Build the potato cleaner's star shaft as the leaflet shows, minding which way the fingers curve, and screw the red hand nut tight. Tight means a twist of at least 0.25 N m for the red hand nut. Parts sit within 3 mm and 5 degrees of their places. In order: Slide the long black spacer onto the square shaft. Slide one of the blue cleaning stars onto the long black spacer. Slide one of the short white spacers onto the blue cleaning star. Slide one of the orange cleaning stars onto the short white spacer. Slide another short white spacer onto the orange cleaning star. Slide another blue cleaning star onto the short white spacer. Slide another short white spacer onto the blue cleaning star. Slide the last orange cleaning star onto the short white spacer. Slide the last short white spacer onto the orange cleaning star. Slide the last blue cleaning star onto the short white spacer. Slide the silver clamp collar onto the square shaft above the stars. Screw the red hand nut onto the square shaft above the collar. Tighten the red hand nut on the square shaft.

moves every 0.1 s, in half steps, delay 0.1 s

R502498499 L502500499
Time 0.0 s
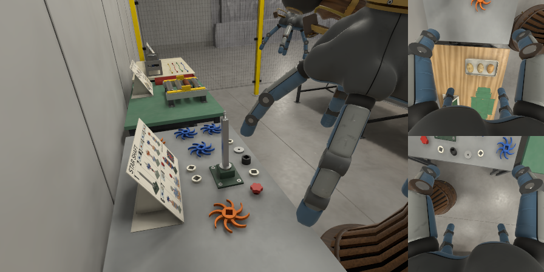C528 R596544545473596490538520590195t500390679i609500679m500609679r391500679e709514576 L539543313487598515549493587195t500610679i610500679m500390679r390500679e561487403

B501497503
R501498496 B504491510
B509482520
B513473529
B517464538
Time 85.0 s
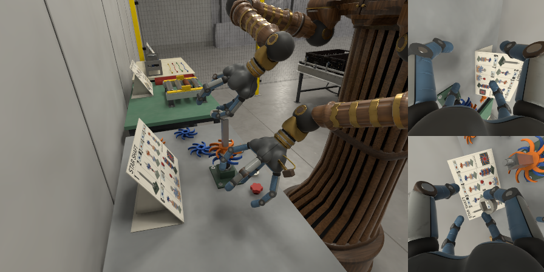C528 R505569433430568523524552418081t500437679i539497680m497538679r438500679e538491515 L520616384430571489462450422142t500582678i579500679m500420679r433500679e634524322

hold
hold
R509498523
R514498543500500498500
R517498558
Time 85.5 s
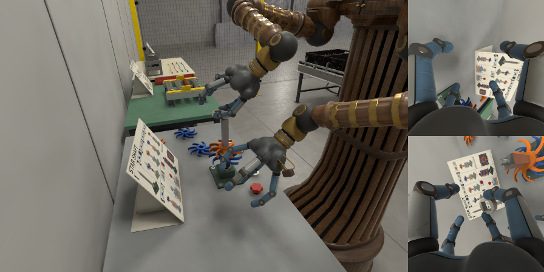C528 R506569436431568523523552418081t500437679i539497680m497538679r438500679e537490519 L520616384430571489462450422142t500582678i579500679m500420679r433500679e634524322

R518500564499500498500e493488548
R518502564
R517504560501502496500
R515510549501502494500
R512516538502502492500
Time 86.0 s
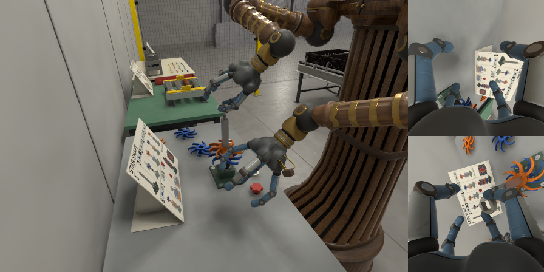C528 R510570452432570523525551418081t500437679i539497680m497538679r438500679e535488532 L520616384430571489462450422142t500582678i579500679m500420679r433500679e634524322

R507524522
R504530509e495516495
R503534503
R501532502500500498500
R501528502
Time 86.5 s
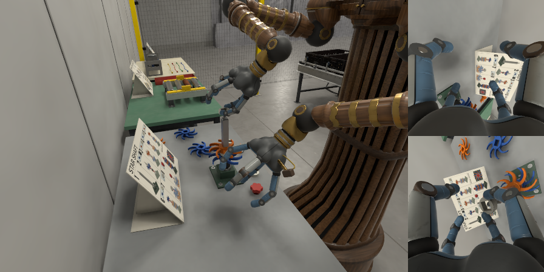C528 R512578455434572524526551418081t500437679i539497680m497538679r438500679e534492533 L520616384430571489462450422142t500582678i579500679m500420679r433500679e634524322

R501524504500500500500
R503522503
R503524503
R501532502e496520491
R501546502e495528486
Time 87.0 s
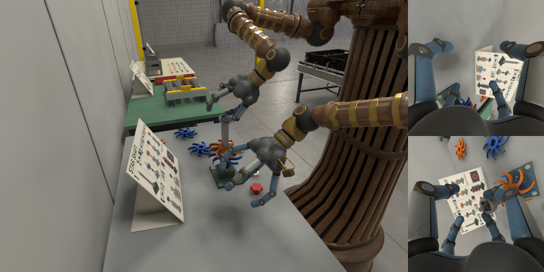C528 R512585455435572524526551418081t500437679i539497680m497538679r438500679e533496532 L520616384430571489462450422142t500582678i579500679m500420679r433500679e634524322

R501566502e491546486
R501582502e492554482 L501498502
R501588502e492560484
R501582502e494560484
R501566504e497544485
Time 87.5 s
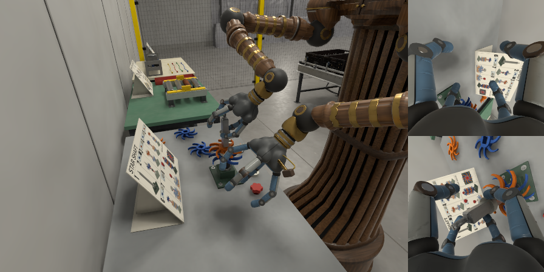C528 R512606455435572525526551418081t500437679i540497680m497538679r438500679e530510527 L520616384430571489462450422142t500582678i579500679m500420679r433500679e634524322

R501548502
R501524502
R501506502
hold
hold
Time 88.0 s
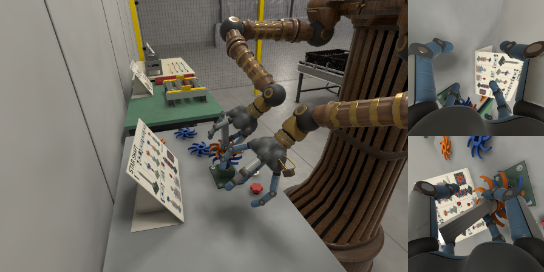C528 R512615455435572524526551418080t500437679i539497680m497537678r438500679e530514526 L520616384430571489462450422142t500582678i579500679m500420679r433500679e634524322

Ri508500499m500507498
Ri507500498
Ri507501498m501507498
Ri510501500m501510500
Ri508502501m502511502
Rm502507502
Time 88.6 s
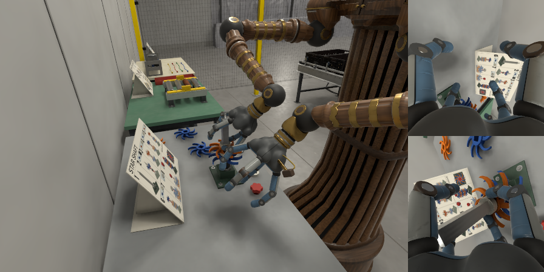C528 R512615455435572524526551418091t500437679i550497678m497548676r438500679e530514526 L520616384430571489462450422142t500582678i579500679m500420679r433500679e634524322

Ri501502501m502503502
hold
hold
R515488497
R528474494
R530458495
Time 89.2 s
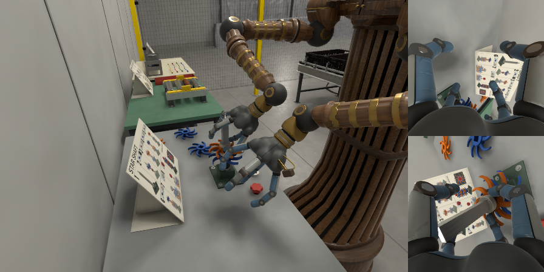C528 R514612454435572524526551418096t500437679i552500679m500553679r438500679e531513525 L520616384430571489462450422142t500582678i579500679m500420679r433500679e634524322

R524442495499498498500
R523416499499496496500e504444517
R523392508499496494500e508424527
R524384518498494491500
R522394530498494491500
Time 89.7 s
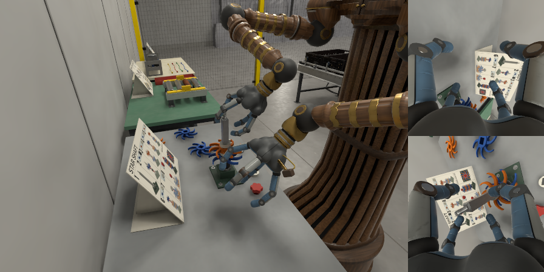C528 R521589455437575520532548419096t500437679i552500679m500553679r438500679e532498532 L520616384430571489462450422142t500582678i579500679m500420679r433500679e634524322

R513422538499496494500
R506454536499498496500e506468545
R503480523
R502492509500500498500
hold
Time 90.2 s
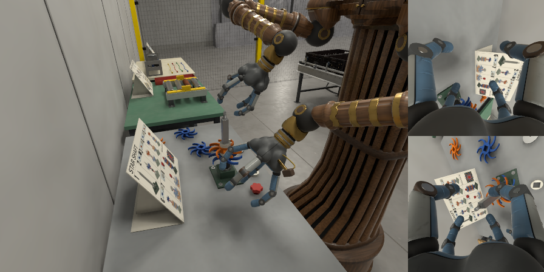C528 R523577461440578517536546419096t500437679i552500679m500553679r438500679e533489542 L520616384430571489462450422142t500582678i579500679m500420679r433500679e634524322

hold
Rt500512504i490500488m500490488r513500489
Rt500536506i479500456m500479456r527500457
Rt500557500i482500456m500485461
Ri497500472m500496475
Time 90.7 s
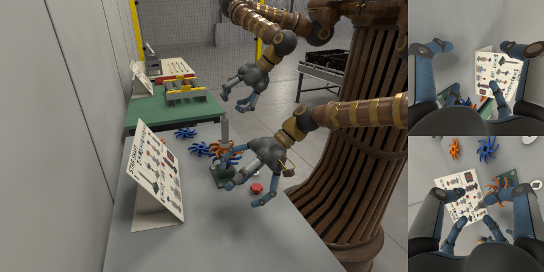C528 R523577461440578518536546419040t500473686i531500641m500532643r464500643e533490542 L520616384430571489462450422142t500582678i579500679m500420679r433500679e634524322

Rt500525493m500503495
Rt500510496i503500498m500501495r500500495
Rt500504498m500501495
Rm500500496
hold
